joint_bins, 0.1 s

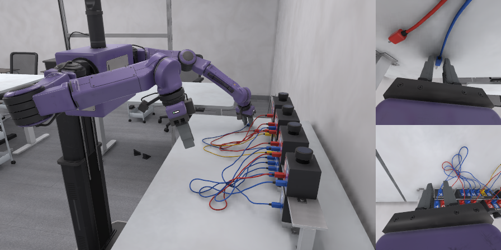R joints 83 81 108 110 -60 -102 46, 506 -377 1112, 29 7 -95, -25 97 0, 26. L joints 90 25 38 45 -66 -60 106, 674 431 870, 21 42 -89, -89 45 0, 26. Torso joints 830. Base. Camera 662 -1085 1446, -20 91 -37, 98 21 -1

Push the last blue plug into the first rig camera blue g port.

128 128 128 128 128 128 128 70 127 128 128 127 128 128 127 0 128 128 128 128
